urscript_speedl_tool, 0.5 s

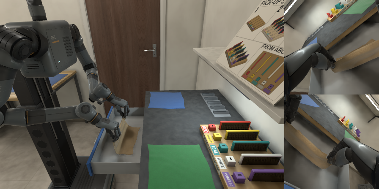R -176 578 656, 10 99 -1, 99 -10 -5, 0, tips 16 40 124, 24 50 125, 6 51 125, -13 47 121. L -147 577 853, 10 99 -1, -99 10 5, 0, tips 15 -43 125, 24 -54 126, 6 -53 125, -13 -48 121. Base. Camera 1379, -2 45 89, 100 5 0

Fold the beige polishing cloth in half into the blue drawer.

speedl(in_tool([0.000, -0.043, 0.022, 0.02, 0.01, 0.02]), a=5) # right
rq_move(255) # right
set_thumb([0.000, 0.000, 0.000]) # right
set_index([0.000, 0.000, 0.000]) # right
set_middle([0.000, 0.000, 0.000]) # right
set_ring([0.000, 0.000, 0.000]) # right
speedl(in_tool([-0.001, 0.056, 0.020, -0.02, 0.01, 0.00]), a=5) # left
rq_move(255) # left
set_thumb([0.000, 0.000, 0.000]) # left
set_index([0.000, 0.000, 0.000]) # left
set_middle([0.000, 0.000, 0.000]) # left
set_ring([0.000, 0.000, 0.000]) # left
set_base([0.000, 0.000, 0.000])
